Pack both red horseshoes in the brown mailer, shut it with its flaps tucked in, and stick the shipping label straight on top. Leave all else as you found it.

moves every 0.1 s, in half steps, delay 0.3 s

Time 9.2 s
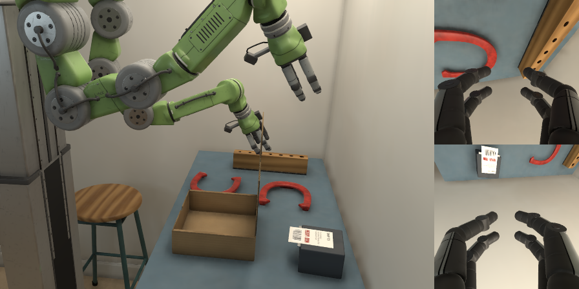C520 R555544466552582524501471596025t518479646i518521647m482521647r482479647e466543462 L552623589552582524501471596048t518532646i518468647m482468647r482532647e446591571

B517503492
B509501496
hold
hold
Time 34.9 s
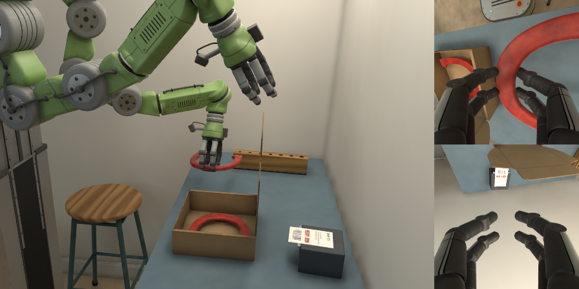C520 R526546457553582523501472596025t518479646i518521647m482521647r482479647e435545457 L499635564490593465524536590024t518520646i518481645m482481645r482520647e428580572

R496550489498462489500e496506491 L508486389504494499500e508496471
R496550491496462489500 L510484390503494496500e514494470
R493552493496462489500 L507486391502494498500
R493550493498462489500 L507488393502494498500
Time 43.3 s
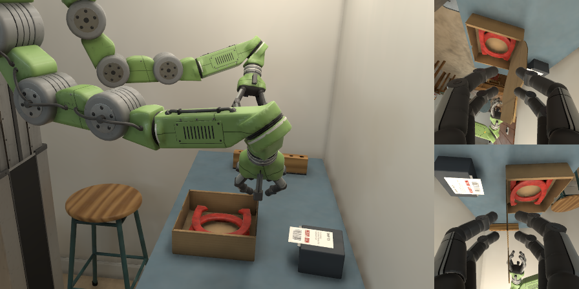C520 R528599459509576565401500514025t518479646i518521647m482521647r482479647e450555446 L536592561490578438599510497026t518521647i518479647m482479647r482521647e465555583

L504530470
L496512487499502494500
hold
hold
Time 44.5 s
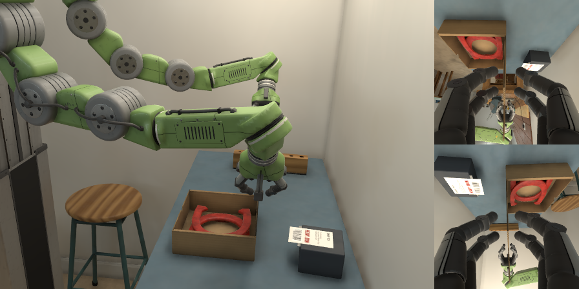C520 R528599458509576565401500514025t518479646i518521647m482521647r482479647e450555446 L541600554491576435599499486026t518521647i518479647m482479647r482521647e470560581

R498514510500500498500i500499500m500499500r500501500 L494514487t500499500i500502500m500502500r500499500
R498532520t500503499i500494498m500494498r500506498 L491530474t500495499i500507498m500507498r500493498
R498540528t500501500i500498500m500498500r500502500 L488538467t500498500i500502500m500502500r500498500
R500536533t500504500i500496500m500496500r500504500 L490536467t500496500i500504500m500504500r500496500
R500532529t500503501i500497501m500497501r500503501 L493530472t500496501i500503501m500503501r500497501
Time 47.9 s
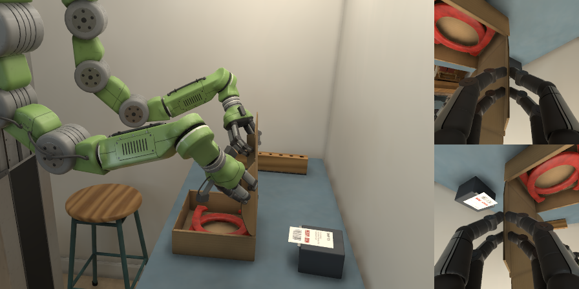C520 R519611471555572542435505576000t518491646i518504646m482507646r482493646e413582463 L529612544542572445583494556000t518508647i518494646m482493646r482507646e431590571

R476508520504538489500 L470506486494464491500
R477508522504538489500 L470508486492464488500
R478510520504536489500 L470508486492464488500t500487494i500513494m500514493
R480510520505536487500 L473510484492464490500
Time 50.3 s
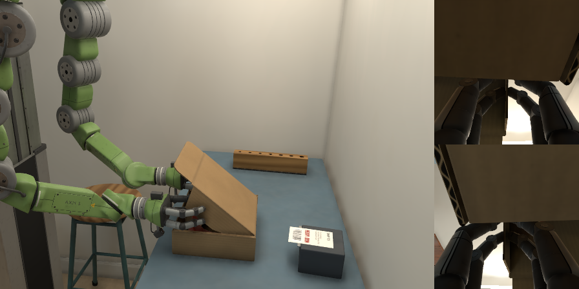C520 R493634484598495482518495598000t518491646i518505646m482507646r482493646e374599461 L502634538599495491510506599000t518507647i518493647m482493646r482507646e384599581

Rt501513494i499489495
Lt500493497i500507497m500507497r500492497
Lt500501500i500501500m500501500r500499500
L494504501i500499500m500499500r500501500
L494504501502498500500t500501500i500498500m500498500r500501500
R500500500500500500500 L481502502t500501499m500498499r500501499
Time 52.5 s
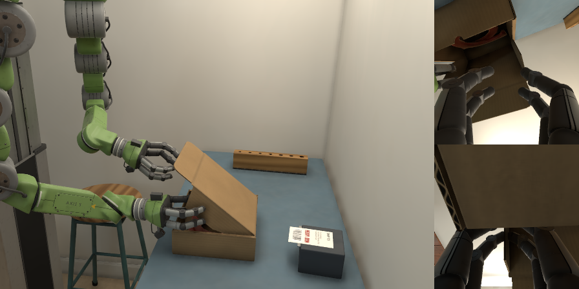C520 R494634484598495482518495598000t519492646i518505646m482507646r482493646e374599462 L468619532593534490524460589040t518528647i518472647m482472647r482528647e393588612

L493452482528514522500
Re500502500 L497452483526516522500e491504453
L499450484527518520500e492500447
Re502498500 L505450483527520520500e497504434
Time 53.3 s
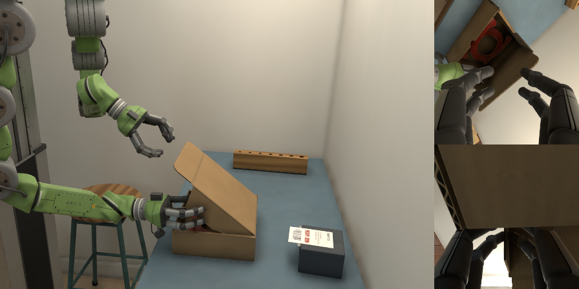C520 R494634484598495482518495598000t519492646i518505646m482507646r482493646e374599462 L465599525576564491557441557040t518528647i518472647m482472647r482528647e393591593

L542472484522524521500
L548480483520524522500
L552490484520526522500
L554500486518526520500
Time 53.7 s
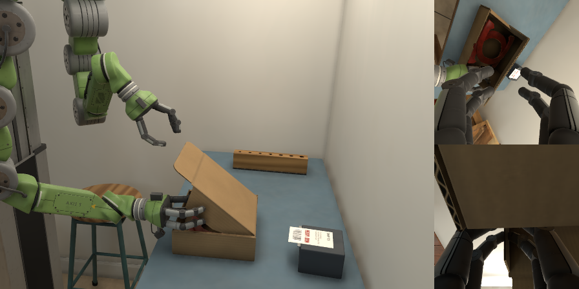C520 R494634484598495482518495598000t519492646i518505646m482507646r482493646e374599462 L472591521562578493575443533040t518528647i518472647m482472647r482528647e399592573

L553510488518526520500
Re500502500 L549520487516526522500e547472467
Re500504500 L545528487515526519500e542472476
Re500504500 L535534491511524516500e529478485
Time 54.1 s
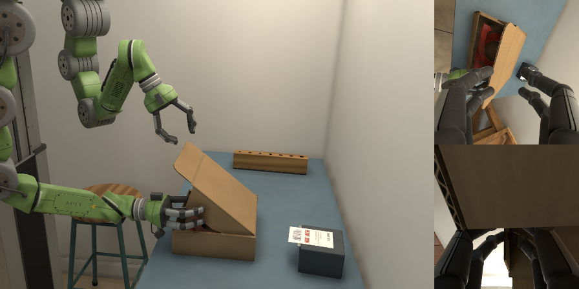C520 R494634484598495482518495598000t519492646i518505646m482507646r482494646e374599462 L482591518549587494586452513040t518528647i518472647m482472647r482528647e411587561

L522536492509520514500e521490488
L505534497507514507500e504504499
L485532501500506498500
L473534503498502487500
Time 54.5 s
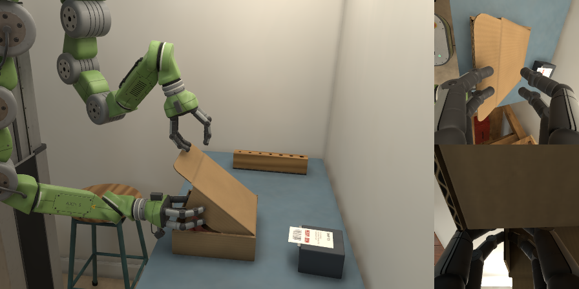C520 R494634484598495482518495598000t519492646i518505646m482507646r482494646e374599461 L490597516535593496593464492040t518528647i518472647m482472647r482528647e418582556

L471536502496500479500
L477540504495498473500m500499500
L483544503496498471500i500498500m500498500
L491548502498500469500m500496501
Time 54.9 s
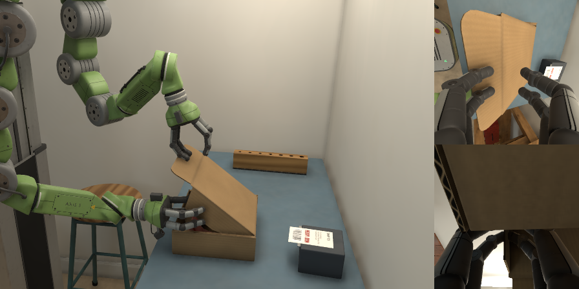C520 R493635484598495482518495598000t519491646i518505646m482507646r482494646e374600461 L488604515538592495591462487040t518528647i518473647m482473646r482528647e412588561

L502550500496500467500i500495501
L506540501497500473500i500493502m500494502
L504522501i500492502m500492502
Li500493502
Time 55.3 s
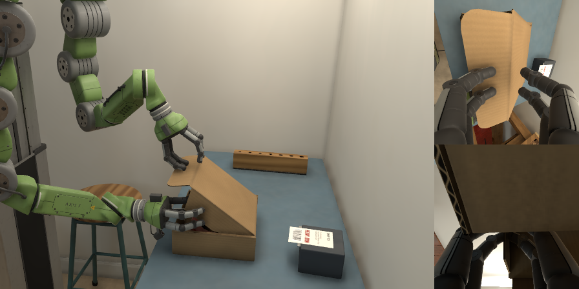C520 R493635484598495482518495598000t519491646i518505646m482507646r482494646e374600461 L486612516556582493581443489036t518528647i518477645m482476645r482528647e400594571

Li500494501m500494502
Li500495501
hold
Rt500506497i500494498m500491496r500507497 Li500501500m500497501
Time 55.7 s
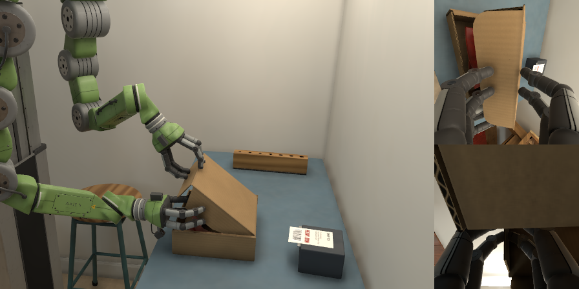C520 R494634484598495482518495598000t519492646i518505646m482507646r482494646e374600461 L486615516563577492576436490041t518528647i518471647m482471647r482528647e398595573

R500498502t500501500i500499500m500499500r500501500 Li500504500
Rt500499500i500501500m500501500r500499500 Lm500498501
Rt500499500i500502500m500502500r500499500
R491504504500498500500t500499499i500502499r500499499 Li500503499
R472516507t500498499i500503500m500503500r500498499 Li500503499m500499500
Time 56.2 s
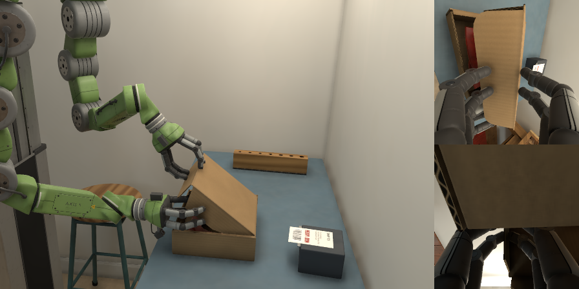C520 R493634484598495482518495598000t519490647i518506646m482508647r482492647e374600461 L486615516563577492576436490043t518528647i518469647m482470647r482528647e398595573

R449522510500500500500t500493499i500510500m500508500r500491499 Li500503499
R433518511t500492500m500508500r500490499 Li500501500m500501500
R432512495500508500500t500496500 Lm500502500
R443506466500520500500r500498500
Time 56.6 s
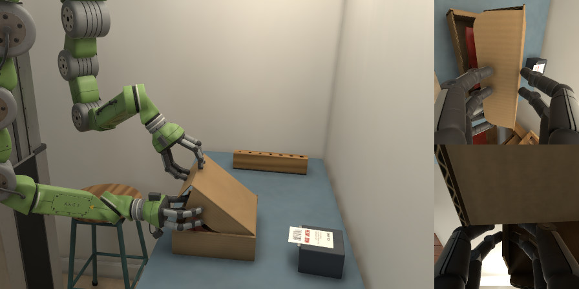C520 R488636485598495482517494598009t519486646i518510646m482512646r482487647e372599459 L486615516563577492576436490040t518528647i518472646m482469647r482528647e398595573

R458502445500532500500t500501500 Lm500503500
R464500434500536500500i500501500
R467498430500536500500 L506506499499500496500
R467498428502536500500 L513514498498500489500m500504499
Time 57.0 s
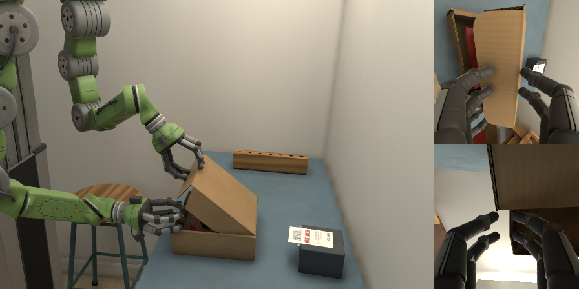C520 R477638481596495474526494596020t519481646i518517646m482518646r482481646e371598452 L486615516563577492576436490040t518528647i518472646m482470647r482528647e398595573

R480484427512528502500 L519518498498500487500i500499500
R499464422523512507500 L521522498498500491500i500499501
R522446429533502509500 L515528499499500494500m500501500
R545432446537500509500 L504536501499500494500i500498501
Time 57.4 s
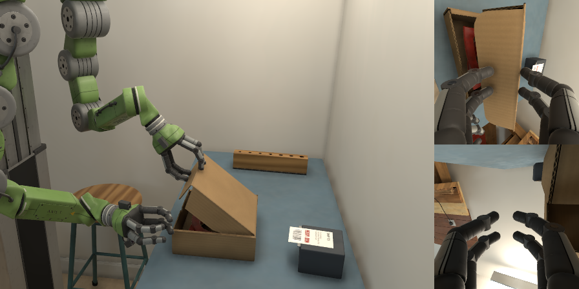C520 R469637466587496451549493587020t519482646i518518646m482518646r482481646e369597451 L488617515566574491574433490039t518528647i518473646m482472647r482528647e397595574

R565426462537500507500t500496500i500504500m500504500r500497500 L494542501m500499501
R577426470537500507500 L489548504499500496500
R586432476537500507500 L487550504499500496500t501499500r500499499
R591438481538502505500 L487550504499500496500
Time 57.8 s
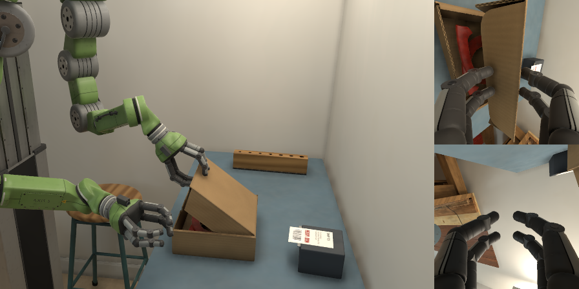C520 R475626452585514450552476582020t519481646i518518646m482518646r482481646e355593458 L489623515569572491571430490041t518529647i518472647m482473646r482529647e395596576

R593444486538504505500 L485550503i500501500r500498499
R596454488537506507500 L485548503i500502500r500498500
R599462495537506507500 L483538503499498504500
R602472502538508505500 L481520504500498508500m500504499r500498500
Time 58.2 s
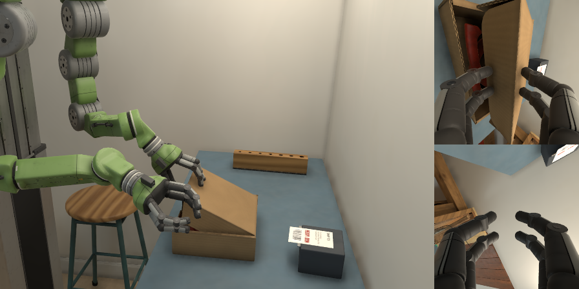C520 R493613448584531455555457572028t519478646i518521646m482522647r482479646e367596468 L486632516571570490569428490043t519529647i518470647m482471647r482529646e392596581

R602484510538510505500 L481506504501500515500t500494499i500508498m500509498r500493499
R600496518538512505500 L479498504503500517500t499492498i500510497m500510497r500490498
R594510531538512503500 L481504502503500515500t499492498i500508498m500508498r500490498
R585522543536512503500 L484518501502500513500t500494499i500507499m500506499r500492499
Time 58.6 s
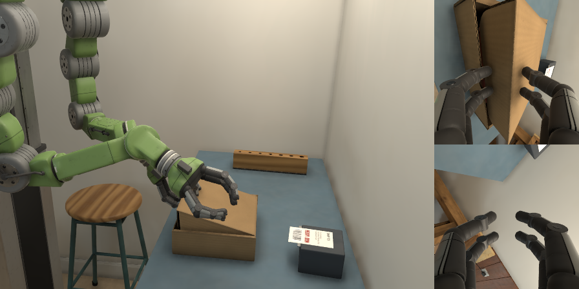C520 R514606447580545460560442555028t519478646i518522646m482522647r482478646e393597470 L482638516569572491571431491044t519530647i518470647m482470647r482530647e392596582

R571538555536512503500 L489528502502500511500i500504500r500495499
R556548566536514501500 L491536502502500511500i500501500m500501500
R541558573536514501500 L494538501500500510500i500499501m500500501r500498500
R529564579536514501500 L494538501500500510500i500498501m500498501r500499500
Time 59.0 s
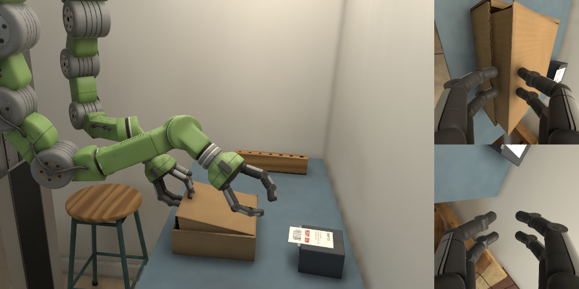C520 R534610454575557467566432532028t519478646i518522646m482522647r482478646e414593472 L479640517561579492578439490026t518522646i518480645m482481645r482523646e392596581

R521568580535514501500 L496530501500500508500t500500501i500498501
R517570577535514501500 Lt500501501m500498501r500500501
R518568565530514502500 L498496502i500498501r500499501
R521562547526512501500 L500476500r500499500
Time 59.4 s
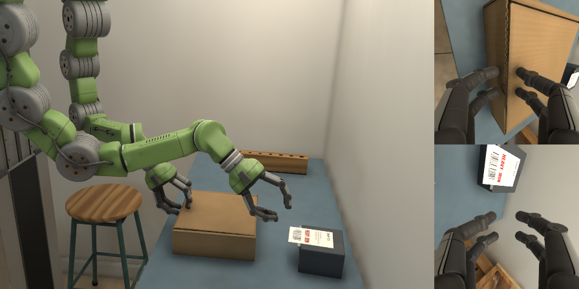C520 R544625472571566476569427503028t519478646i518522646m482522647r482478646e423590475 L478648517555583493582444489025t519521646i518480646m482480645r482523645e393596579

R517544526518508500500 L500454498t500499500r500498500
R506518509 L498444498t500506500i500494500m500493500r500504500
R498500502 L496456499r500505500
L496476499
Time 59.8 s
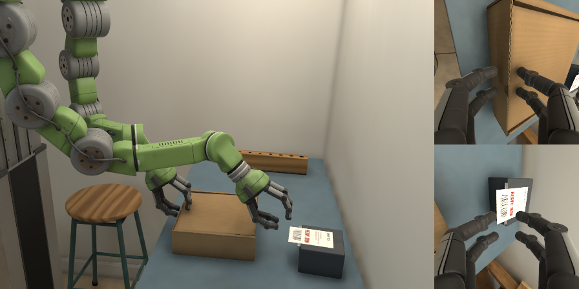C520 R548637482569570482569429485028t519478646i518522646m482522647r482478646e429588478 L478646517554584493583445489028t519522646i518478647m482479646r482523646e393596579

Lr500502500
L500498500
hold
hold
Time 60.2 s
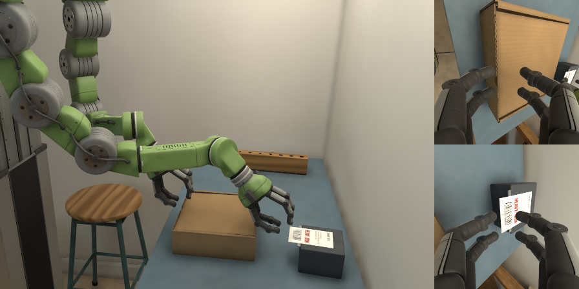C520 R548638483569570483568429483028t519478646i518522646m482522647r482478646e429588478 L478638517554584493583445489040t519528646i518473647m482472646r482528646e393596579

hold
R498498500 L498498500
hold
hold
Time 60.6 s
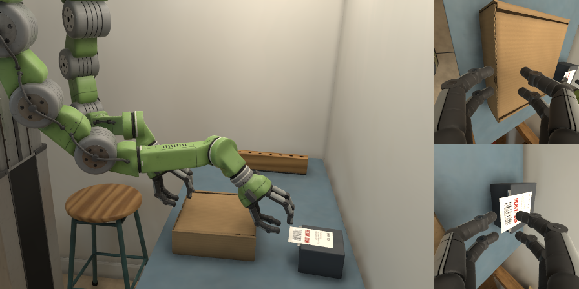C520 R548638482569570483568429483028t519478646i518522646m482522647r482478646e429588478 L478638517554584493583445489040t519528646i518472647m482472646r482528646e394596579

R500500500
hold
R500502500t500501500
R509514498t500502500i500496499m500495499r500504499
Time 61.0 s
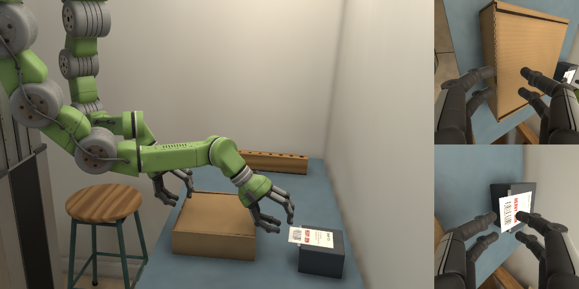C520 R548638482569570483568429483028t519478646i518522646m482522647r482478646e429588478 L478638517554584493583445489040t519528646i518472647m482472646r482528646e394596579

R519526496t500501500i500499500m500498500r500501500
R524528494501498496500i500499500r500501500
R524528494499498494500t500504499i500494499m500494498r500506499
R518522493498500489500t500504501i500497501m500496501r500503501
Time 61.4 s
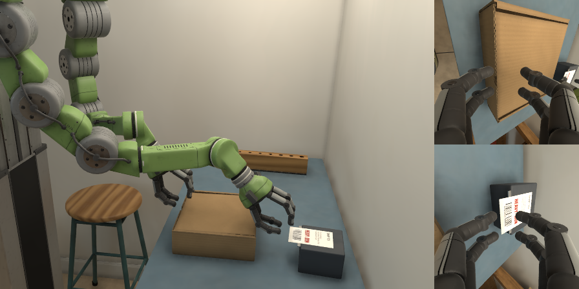C520 R550640482569570483568429483025t519479646i518520646m482520646r482480646e432587479 L478638517554584493583445489040t519528646i518472647m482472646r482528646e394596579

R513514496496500487500i500497501m500496501r500503501
R504508499498500491500t500503501i500497501m500497501r500503501
Rt500505500i500495500m500495500r500505500
Rt500506500i500495500m500494500r500505500
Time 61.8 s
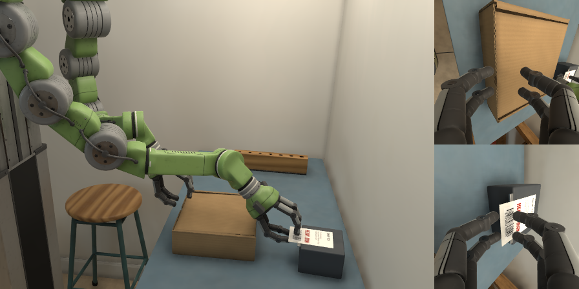C520 R555646481573567482565425484018t519482646i518517646m482516646r482483646e435586479 L478638517554584493583445489040t519528646i518472647m482472646r482528646e394596579

Rt500506500i500495500m500495500r500505500
Rt500505500i500495500m500494500r500505500
Rt499506500i500495500m500499500r500505500
Rt499500499i500500499m500500499r500506499
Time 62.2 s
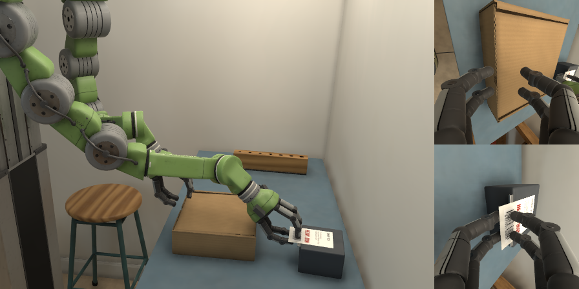C520 R556646481574564482563424485008t519488647i518512647m482511647r482488647e435586479 L478638517554584493583445489040t519528646i518472647m482472646r482528646e394596579

Rt500504498i500494497m500493497r500504498
R498498498t500507496i500488494m500485493r500509495
R498482500t500511495i500483492m500481491r500514492
R496462499t500510495m500481491r500515492
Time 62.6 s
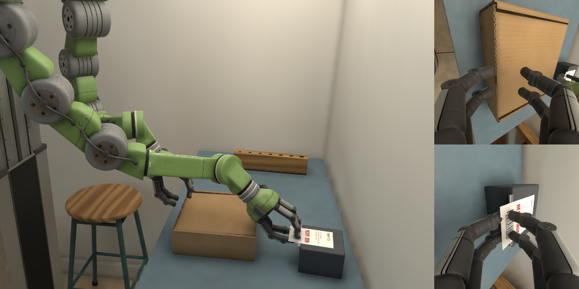C520 R555646481574564482563423485004t518491647i518511647m482511647r482493647e435586479 L478638517554584493583445489040t519528646i518472647m482472646r482528646e394596579

R496434499m500483493r500514493
R494412501i500487494m500485493r500512494
R498400502r500513494
R498408500t500508497
